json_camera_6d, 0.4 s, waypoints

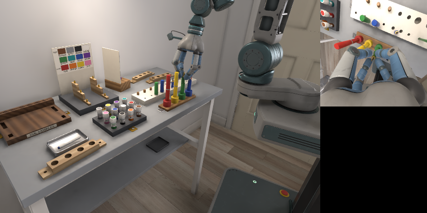R 99 -131 849, -21 93 29, 90 7 43, 18, tips 0 -18 157, 19 0 157, 0 19 157, -19 0 158. Base. Camera 408, 4 -88 -48
{"arm": {"position": [0.099, -0.131, 0.849], "rotation": [-0.383, -0.358, 0.852, 0.899, 0.069, 0.433], "gripper": 0.018, "thumb": [0.000, -0.018, 0.157], "index": [0.019, 0.000, 0.157], "middle": [0.000, 0.019, 0.157], "ring": [-0.019, 0.000, 0.158]}, "base": [0.000, 0.000, 0.000]}

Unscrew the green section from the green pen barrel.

{"arm": {"position": [0.098, -0.126, 0.852], "rotation": [-0.119, -0.323, 0.939, 0.970, 0.166, 0.180], "gripper": 0.018, "thumb": [0.000, -0.019, 0.157], "index": [0.018, 0.000, 0.157], "middle": [0.000, 0.018, 0.157], "ring": [-0.020, 0.000, 0.158]}, "base": [0.000, 0.000, 0.000]}
